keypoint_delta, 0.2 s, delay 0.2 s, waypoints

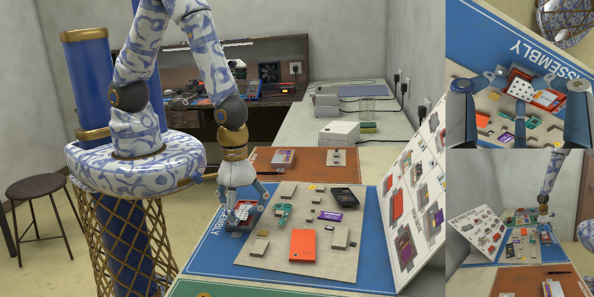R -4 449 804, -1 100 -4, 31 4 95, 42, tips 0 -30 133, 24 15 132, -24 16 132. Base. Camera 474, -3 32 95, 100 10 0

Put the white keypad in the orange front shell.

R500491502495499505506499491t500500500i497500499m503499499 B500501500
